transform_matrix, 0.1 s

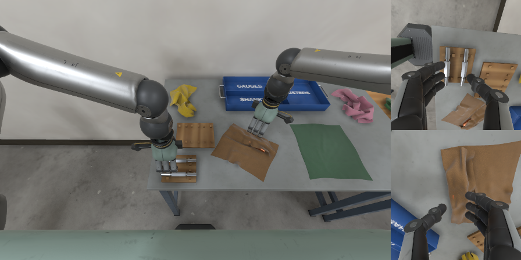R 554 -272 87, 0 -1 -100, -82 57 0, 37, tips 0 -28 145, 23 27 146, 0 27 146, -23 26 147. L 391 92 120, 7 0 -100, 100 1 7, 43, tips 0 31 145, 23 -30 147, 0 -30 147, -23 -30 147. Base. Head 0 54. Camera 129 -1 668, 58 0 -81, 0 -100 0
right matrix: -0.566 -0.825 -0.003 0.554 -0.825 0.566 -0.008 -0.272 0.008 -0.002 -1.000 0.087; gripper: 0.037; thumb: 0.000 -0.028 0.145; index: 0.023 0.027 0.146; middle: 0.000 0.027 0.146; ring: -0.023 0.026 0.147
left matrix: -0.007 0.997 0.074 0.391 1.000 0.007 -0.001 0.092 -0.002 0.074 -0.997 0.120; gripper: 0.043; thumb: 0.000 0.031 0.145; index: 0.023 -0.030 0.147; middle: 0.000 -0.030 0.147; ring: -0.023 -0.030 0.147
base: 0.000 0.000 0.000
head: -0.001 0.949

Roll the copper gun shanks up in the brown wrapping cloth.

right matrix: -0.566 -0.825 -0.001 0.571 -0.825 0.566 -0.009 -0.283 0.008 -0.004 -1.000 0.082; gripper: 0.030; thumb: 0.000 -0.023 0.145; index: 0.023 0.022 0.146; middle: 0.000 0.023 0.146; ring: -0.023 0.021 0.147
left matrix: -0.007 0.997 0.075 0.391 1.000 0.007 -0.002 0.092 -0.003 0.075 -0.997 0.120
head: -0.003 0.949
